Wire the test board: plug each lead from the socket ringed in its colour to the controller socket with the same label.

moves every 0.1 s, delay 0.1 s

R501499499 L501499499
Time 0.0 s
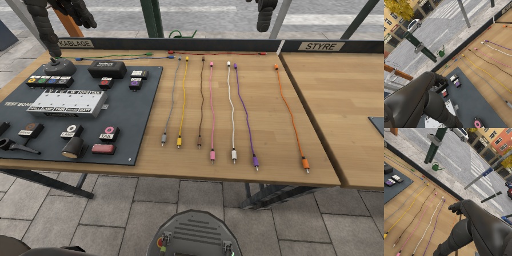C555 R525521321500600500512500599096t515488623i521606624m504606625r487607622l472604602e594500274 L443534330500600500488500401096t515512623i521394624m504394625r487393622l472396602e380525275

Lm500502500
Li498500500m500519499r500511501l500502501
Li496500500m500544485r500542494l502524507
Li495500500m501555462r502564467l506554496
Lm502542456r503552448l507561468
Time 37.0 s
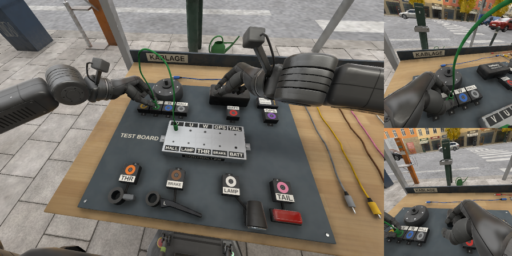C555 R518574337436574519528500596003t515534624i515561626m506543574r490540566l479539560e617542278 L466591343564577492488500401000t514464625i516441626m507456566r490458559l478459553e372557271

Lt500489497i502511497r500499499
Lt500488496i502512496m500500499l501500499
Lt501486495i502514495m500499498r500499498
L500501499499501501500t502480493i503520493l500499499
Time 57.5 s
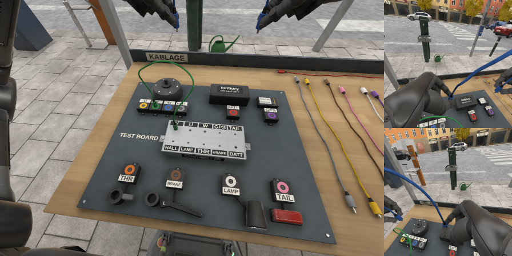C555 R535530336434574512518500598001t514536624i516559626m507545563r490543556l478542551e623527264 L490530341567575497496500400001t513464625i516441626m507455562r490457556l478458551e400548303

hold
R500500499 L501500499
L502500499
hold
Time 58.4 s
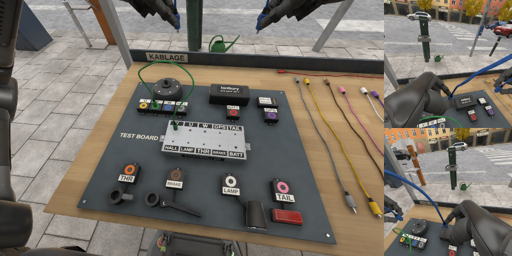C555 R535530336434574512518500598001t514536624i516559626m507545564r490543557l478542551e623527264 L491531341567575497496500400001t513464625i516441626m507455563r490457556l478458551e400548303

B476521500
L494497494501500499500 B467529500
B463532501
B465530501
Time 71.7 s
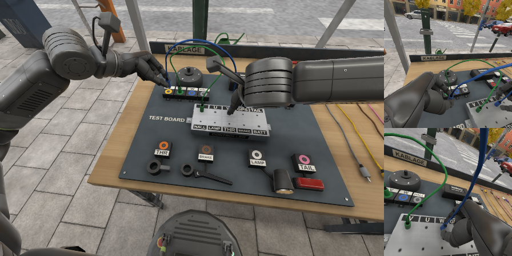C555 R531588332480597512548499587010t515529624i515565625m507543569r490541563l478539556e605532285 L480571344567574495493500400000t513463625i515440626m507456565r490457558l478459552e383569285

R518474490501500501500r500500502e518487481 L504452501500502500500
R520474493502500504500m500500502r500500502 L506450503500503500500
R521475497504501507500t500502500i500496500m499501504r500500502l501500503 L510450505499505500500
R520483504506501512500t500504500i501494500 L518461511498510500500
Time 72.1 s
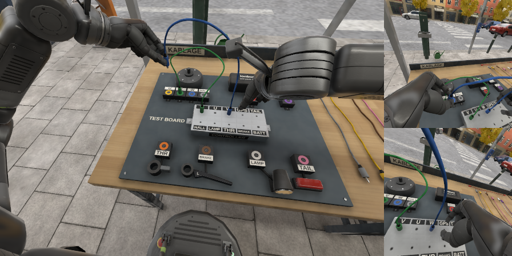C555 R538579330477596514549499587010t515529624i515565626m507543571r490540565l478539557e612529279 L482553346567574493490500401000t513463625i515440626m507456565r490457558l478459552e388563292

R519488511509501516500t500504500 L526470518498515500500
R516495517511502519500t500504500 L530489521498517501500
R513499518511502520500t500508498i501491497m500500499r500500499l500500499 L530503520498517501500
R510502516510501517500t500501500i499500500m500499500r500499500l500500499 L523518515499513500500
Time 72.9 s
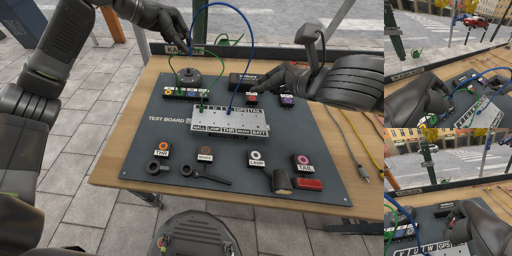C555 R546575340443574535552500585002t515534624i516559625m506543575r490540566l478539560e628543261 L497555356560574469459496409000t513463625i515440626m507456565r490458558l478459553e408562307

L499538499
L500538499e492518493
Re499497501 L500537499
L499537499
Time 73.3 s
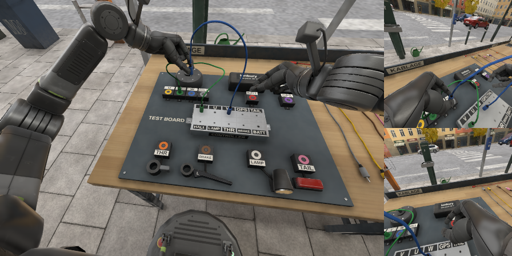C555 R546574340443574535552500585002t515534625i516559625m506543575r490540567l479539560e628543261 L497571356560574470459496409000t514464625i516441626m507456565r490458559l478460553e405570303

R499498499501500500500 L499533499500500500500
L499530498
L500523500
L501513506
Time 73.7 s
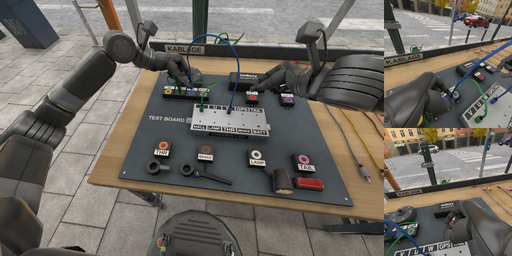C555 R546574340443574535552500585002t515534625i516559625m506543575r490540567l479539560e628542261 L497584356560574469459495409000t514464625i516441626m507456565r490458559l478460553e403577300

L502505510
L502499508
hold
hold
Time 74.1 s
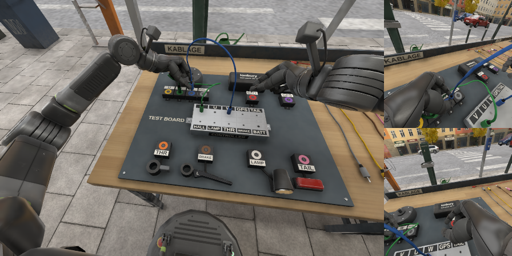C555 R546574340443574535552500585002t515534625i516559625m506543575r490540567l479539560e628542261 L497587359560574469459495409000t514464625i516441626m507456565r490458559l478460553e404579301

hold
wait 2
R499498499 L499498499
hold
hold
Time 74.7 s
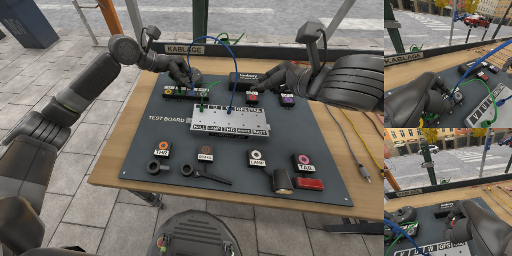C555 R546574340443574535552500585002t515534625i516559625m506543575r490540567l479539560e628542261 L497586359560574469459495409000t514464625i516441626m507456565r490458559l478460553e404579301

hold
L499503500
L498507500
L498509500
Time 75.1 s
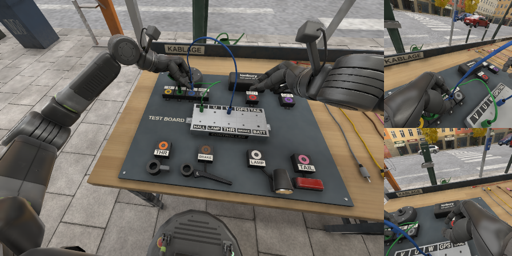C555 R546574340443574535552500585002t515534625i516559625m506543575r490540567l479539560e628542261 L497587359560574469459496409000t514464625i516441626m507456565r490458559l478460553e404579301

L499507499
L500506499
L500506499
hold
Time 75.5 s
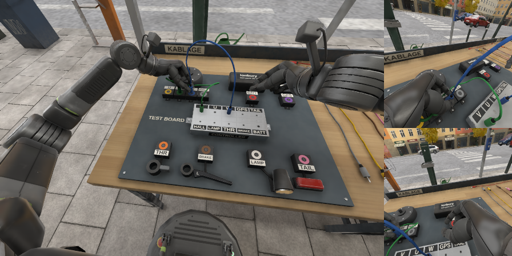C555 R546574340443574535552500585002t515534625i516559625m506543575r490540567l479539560e628542261 L497590359560574469459496409000t515464625i516441626m507456565r490458559l478460553e404580300

L500502499
Lt501491497i501511497r500499499l501499499
Lt501489496i501512496m500499499r500499498
Lt501488496i502513496m500499498l500499498
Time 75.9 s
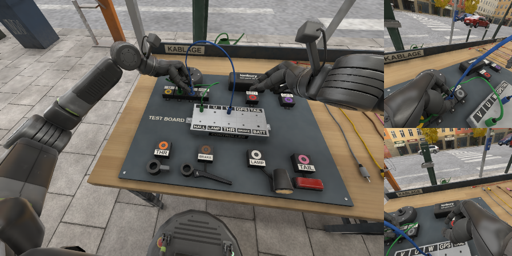C555 R546574340443574535552500585002t515534625i516559625m506543575r490540567l479539560e628542261 L496591360561574470459496409000t515464625i516441626m507456565r490458558l479459553e404581300

Lt501487495i502514495
Lt501485495i502515495r500499499
L501501499499501502500t502480493i503520492
L502501500498503505500t502479492i504521491
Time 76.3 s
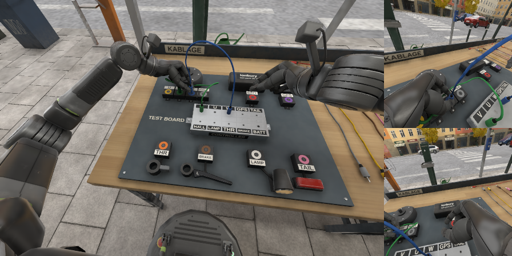C555 R546574340443574535552500585002t515534625i516559625m506543575r490540567l479539560e628542261 L497591360560574470459496409000t515464624i516442626m507455563r490457557l478459551e404581300

L502502500498503505500i504522491r500500499
L500503500498502503500t502479492
L500503499
L499505499
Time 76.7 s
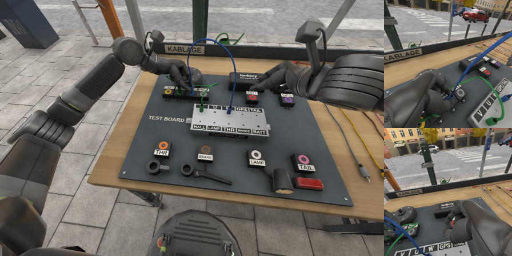C555 R546574340443574535552500585002t515534625i516559625m506543575r490540567l479539560e628542261 L497591360556576466457492410000t515463624i518442626m507455563r490457556l478459551e406579302

L499506498
L499507498
L500508498
hold
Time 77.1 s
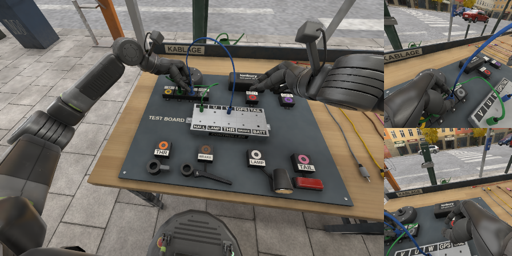C555 R546574340443574535552500585002t515534625i516559625m506543575r490540567l479539560e628542261 L496591361556575466457492410000t516463624i518442626m507455563r490457556l478459551e406579302

hold
hold
L501506497
hold
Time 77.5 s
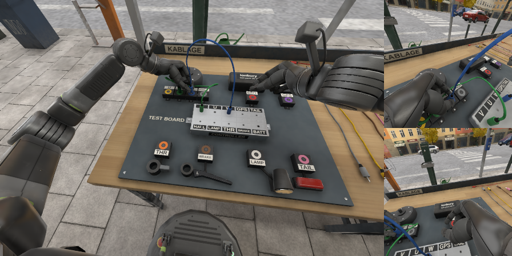C555 R546574341443574535552500585002t515534625i516559625m506543575r490540567l479539560e628542261 L496592361556575466457492410000t516464624i518442626m507455563r490457556l478459551e406579302

hold
hold
L499502498499501502500t501477491i502523490m500500499
L499500499499502503500t502476491i503524490
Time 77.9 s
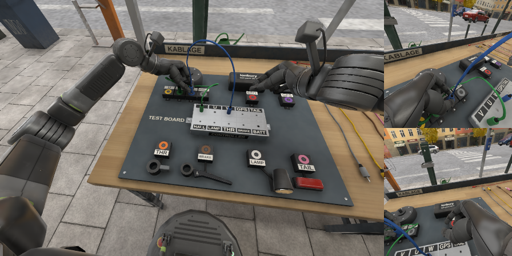C555 R546574340443574535552500585002t515534625i516559625m506543575r490540567l479539560e628542261 L497592361556576466457492410000t516463624i518442626m507455563r490457556l478459551e406579302

L499502499i502524489
L499504499
R499499499 L499507498
L499508498
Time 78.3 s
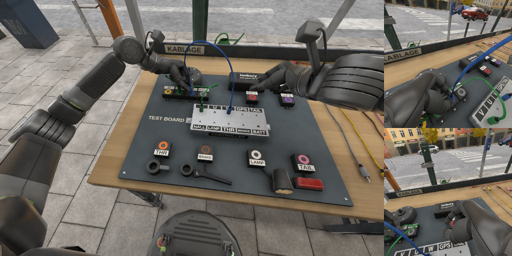C555 R546574340443574535552500585002t515534625i516559625m506543575r490540567l479539560e628542261 L496592361554576465455491411000t515464625i517442626m507455562r490457556l478459551e407579302

L499509498
hold
L500509498
hold
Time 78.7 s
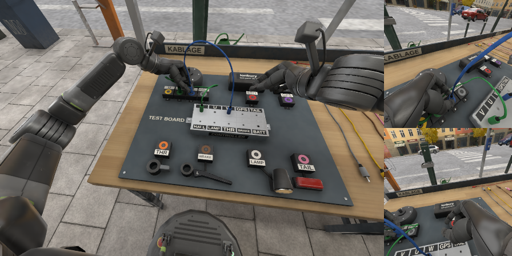C555 R546574341443574535552500585002t515534625i516559625m506543575r490540567l479539560e628542262 L496592361555576465455491411000t516464625i517443626m507455562r490457556l478459551e407579302

hold
Li503523490
Lt501482493i502517493m499500502r500501502l500501501
Lt499495498i500504498m499501507r500501504l500501503
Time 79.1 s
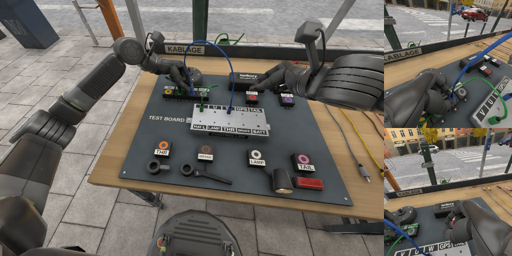C555 R546574341443574535552500585002t515534625i516559625m506543575r490540567l479539560e628542262 L496592361555576465455491411000t517464625i517443626m507455562r490457556l478459551e407579303

Lt498504500i498495500m500501508r500504507l501502507
Lt498505500i498494500m500501505r500502508
Lt499506500i498494500m500500502
Li499497500m500500502r500499505l500500502
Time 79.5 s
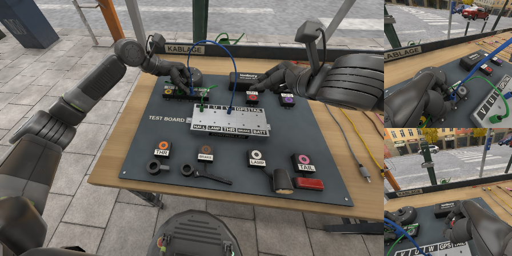C555 R546574340443574535552500585002t515534625i516559625m506543575r490540567l479539560e628542261 L496594360554577465456490411005t515468625i515438625m506456570r490461563l479461558e407579302

Lt500503499i500499500r500499504l500500502
L501501500500500501500t500502500i500498500m500500502
L502498499504499507500t500501500m500500502
L504495498509498514500r499498503
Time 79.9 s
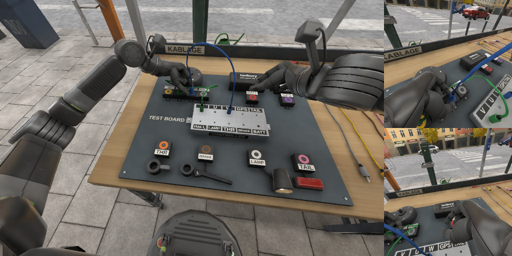C555 R546574341443574535552500585002t515534625i516559625m506543575r490540567l479539560e628542262 L496594361553578466457491410010t515471624i515436625m507456572r490461565l479461560e407579302

L505491496512498517500m500500502r499498503
L506490495513498518500r500499501
L505490495513498518500r500500499
L505491495513498517500
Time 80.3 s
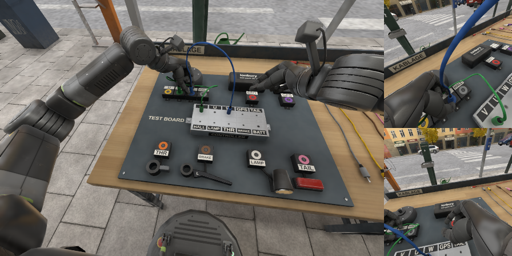C555 R546574340443574535552500585002t515534625i516559625m506543575r490540567l479539560e628542261 L497592360533593482461496408011t515472624i515435625m507456574r490459568l478461560e408573305

L503494497509499511500
Lr500500499
hold
hold
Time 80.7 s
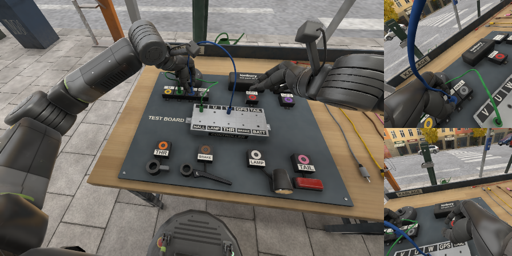C555 R546574340443574535552500585002t515534625i516559625m506543575r490540567l479539560e628542261 L498590359520598492463500407011t515472624i515435625m507456574r490460566l478461560e411569308

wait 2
L499500498
L499500497t500497500i500502500
Lt500495500i500504500
L500498499i500505500
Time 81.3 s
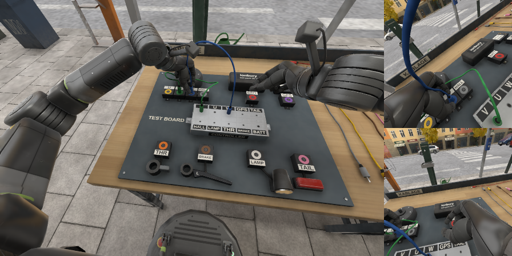C555 R546574340443574535552500585002t515534625i516559625m506543575r490540567l479539560e628542261 L498590359520598492463500407010t515471624i515435625m507456574r490460566l478461560e411569307

Lt500495500i500505500
L500499499t500496500i500505500
L499500499t500496500i500505500
Lt501493498i501508498
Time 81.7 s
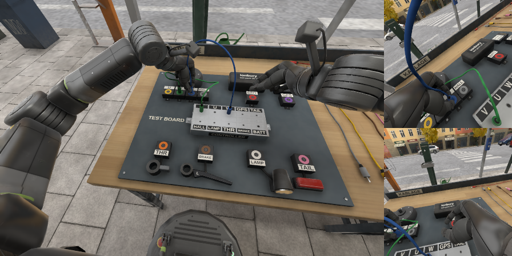C555 R546574340443574535552500585002t515534625i516559625m506543575r490540567l479539560e628542261 L498590359520598492463500407003t515466625i515440626m507456574r490460566l478461560e411569307

L500501500499500501500t502477491i504523490m500500497r500500497l501500498
L500502500498500502500t504464483i507535481
L500502499t505462480i506538478m500500497r500500497l501500497
L499504499i502536478m500500497r500500497l501500497
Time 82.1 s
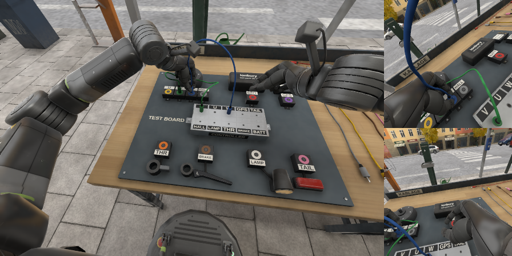C555 R546574340443574535552500585002t515534625i516559625m506543575r490540567l479539560e628542261 L498590359519598491463498407000t513462624i521443626m507456572r490460564l479461558e412569308

L498507499m500500497r500500497
L496510499t513467482m500500497r500500497l500500498
L498509500t510477487i502509494m500500497r500500497l500500498
L500510500i502508496m500500497l500500498e497502499
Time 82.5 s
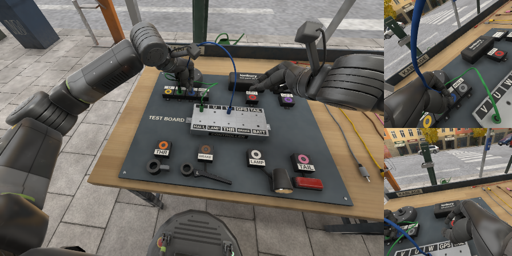C555 R546574341443574535552500585002t515534625i516559625m506543575r490540567l479539560e628542262 L497592359519598490463498407000t510449618i520467614m507456570r490460561l479461555e412570308

Lt510480489m500500497r500499497l500499498
Li502509494m500500497l500499498
Lt510483490m500500497
Lt510484491r500499499l500499499
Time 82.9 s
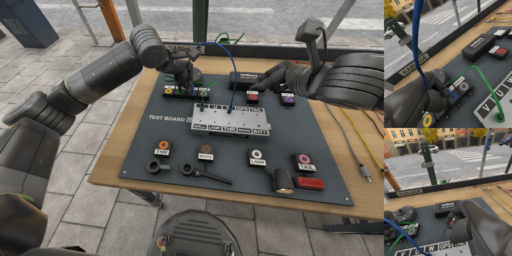C555 R546574340443574535552500585002t515534625i516559625m506543575r490540567l479539560e628542261 L497593359519598491463498407000t508445616i520467615m506455567r490459557l478460552e411569307

Lm500500497l500499499
Lr499498499
Lt510485492m500500497l500499499
Li501505496
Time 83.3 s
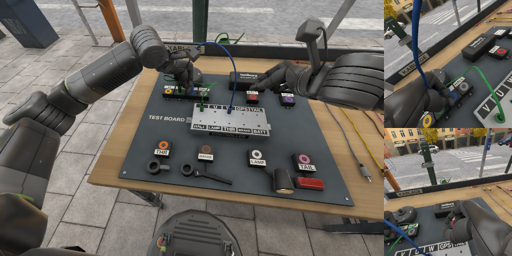C555 R546574340443574535552500585002t515534625i516559625m506543575r490540567l479539560e628542261 L497593359518598491463498407000t508444616i521469613m506454566r490458556l478459551e411569307

hold
hold
L501500498i501504497
L499498499t508487492i501503498m500501499
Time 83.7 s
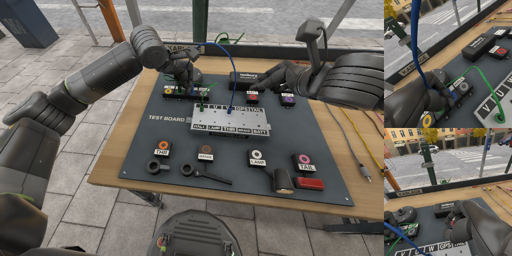C555 R546574340443574535552500585002t515534625i516559625m506543575r490540567l479539560e628542261 L497593359519598491463498407000t508444616i521470612m506454566r490457556l478458551e411569307

Lt505497499i499492505m500501501r500501502l500501501
Lt506516506i496475511m500503505r500501504l501501504
Lt504526508i495466512m500501505r500502509l501502508
Lt504528508i495467510m500503506r500502509l501502507
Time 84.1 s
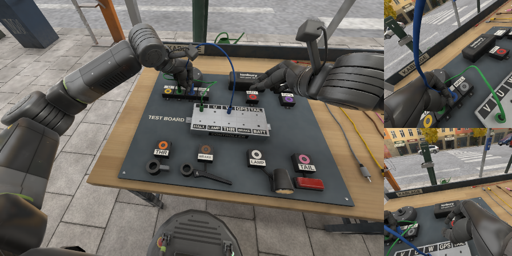C555 R546574340443574535552500585002t515534625i516559625m506543575r490540567l479539560e628542261 L496593359519598490463498407000t510445617i520464616m506454567r490458557l478459552e410569307

Lt504522506i494468507m500501506r500501507
Lt505511503i493469505m500502505r500500505
L499502501500499500500t502502501i493471504r500500504l500500501
Lt502500500i493470504m500502500
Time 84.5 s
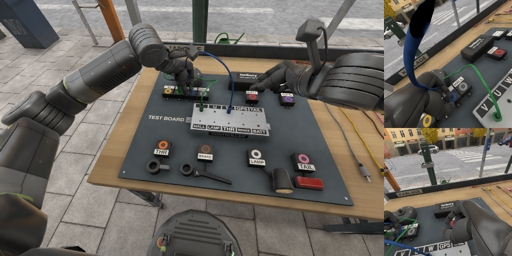C555 R546574340443574535552500585002t515534625i516559625m506543575r490540567l479539560e628542261 L497592359519598490462498407005t513471624i517447622m506455577r490460566l478461559e410569308

Li493469504m500502498
Li493467504m499502497l501500500
Li492465503m499502496r500500499
L499503502i492463503m499502495
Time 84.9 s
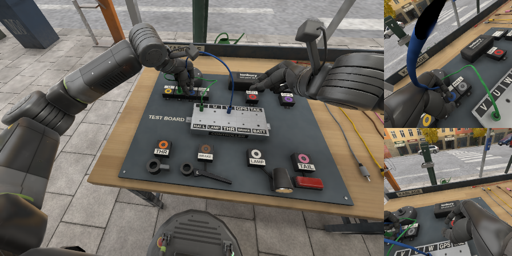C555 R546574341443574535552500585002t515534625i516559625m506543575r490540567l479539560e628542262 L497592359519598490463497407006t515471624i517445622m506455578r490460569l478461560e410569308

L500503501i492461502m500503495
L502503499i492460502m500503495r501500498
L503504497i492459501m500504495l500501501
L504504496i492460501m499504494r500500498
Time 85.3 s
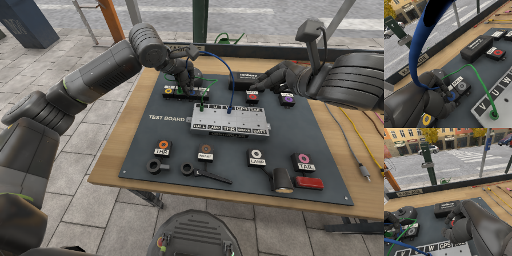C555 R546574341443574535552500585002t515534625i516559625m506543575r490540567l479539560e628542262 L497592358519598490463498407007t515471624i516443623m506455577r490460568l479461559e411569308

L505505495
L506506495
L504506496m500504495l501500499
L502504494i497493498
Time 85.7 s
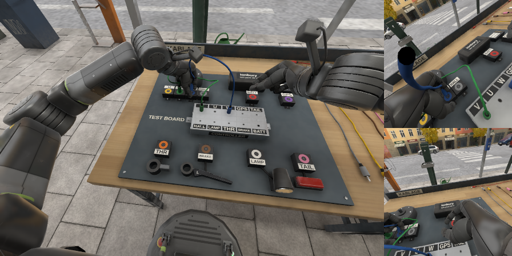C555 R546574340443574535552500585002t515534625i516559625m506543575r490540567l479539560e628542262 L499592356519598491463498407021t515471624i512413626m506457573r490460566l479462560e411569308

Li498506501m501499502
Li502524502m500498503l500499500
L500499498i504529500m500497503
Li504530498m500499502
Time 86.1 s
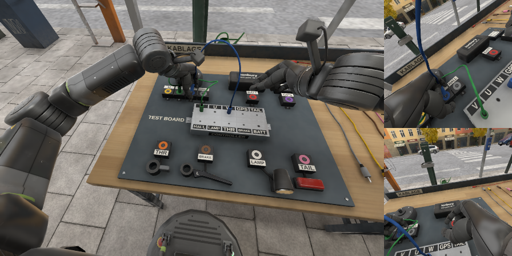C555 R546574340443574535552500585002t515534625i516559625m506543575r490540567l479539560e628542261 L500593354519598490463498407022t515471624i512410626m506459572r490460566l479461560e411569307

Li503527497m500498502
Li501524496
Li501522496m500498503
Li501518496m499497504
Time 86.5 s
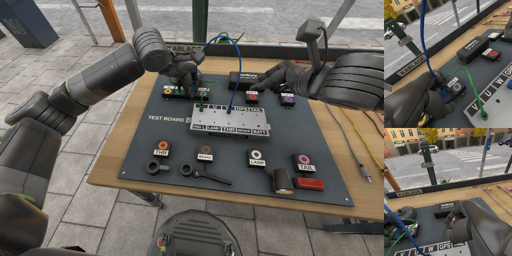C555 R546574340443574535552500585002t515534625i516559625m506543575r490540567l479539560e628542261 L500592354519598491463499407011t515471624i516431626m507458571r490460566l479461559e411569307

Li500515496
Lm499497504
Li499509497m499497504
Lm499497505l501500501
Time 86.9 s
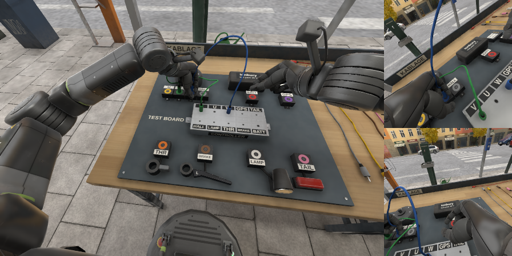C555 R546574340443574535552500585002t515534625i516559625m506543575r490540567l479539560e628542261 L500592354519598491463499407007t515471624i517440625m506457573r490460566l479461559e411569308

Li499507498m499497505
Li498507498
Li498506498
Lt500501500i498506498
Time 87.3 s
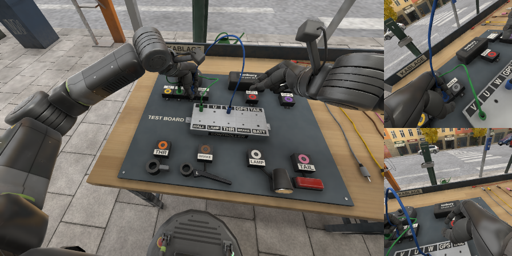C555 R546574340443574535552500585002t515534625i516559625m506543575r490540567l479539560e628542261 L500592354519598491463499407008t515471624i517439625m506456574r490460566l479461560e411569308

L497503501500499500500t500503500i497503498
L497502504501499500500i497502498
L497501506i496502499l500501500
L497500507500499500500i496501499
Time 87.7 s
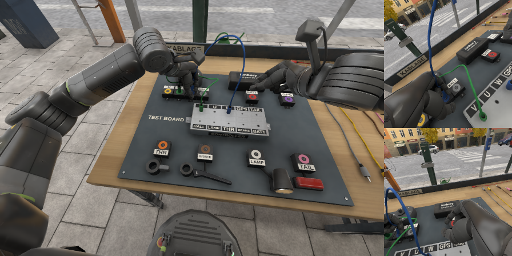C555 R546574340443574535552500585002t515534625i516559625m506543575r490540567l479539560e628542261 L500592355520598492463500407012t515473624i516437624m506455575r490460566l479461560e411570308

L498497507i497500500
L497495506i497500500
L496495505i497500500
L495494503m500500501l500499500
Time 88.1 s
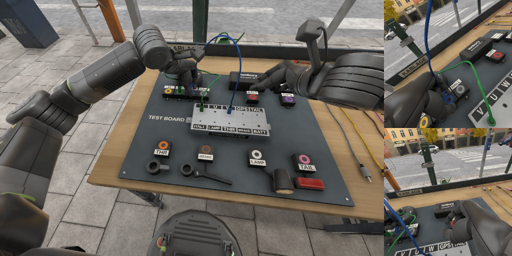C555 R546574340443574535552500585002t515534625i516559625m506543575r490540567l479539560e628542261 L500592358519598492464500407014t515474624i515435625m506455576r490460566l479462560e412569308

L496495502i497500499
hold
Lm499500500
Li497500500
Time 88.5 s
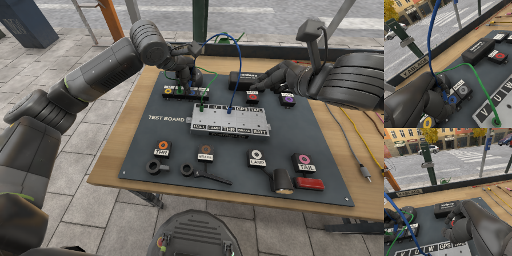C555 R546574340443574535552500585002t515534625i516559625m506543575r490540567l479539560e628542261 L498590359520598492464500407014t515474624i515434625m506455576r490460566l479461560e412568308

hold
Li497500500m500501499
hold
Lm500501499
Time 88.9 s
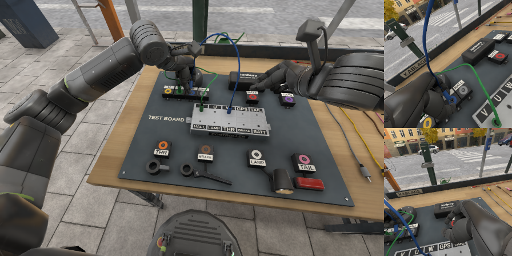C555 R546574340443574535552500585002t515534625i516559625m506543575r490540567l479539560e628542261 L498590359520598492464500407015t515474624i515433625m506455576r490460566l479461560e411568308

Lm500501499
hold
hold
hold
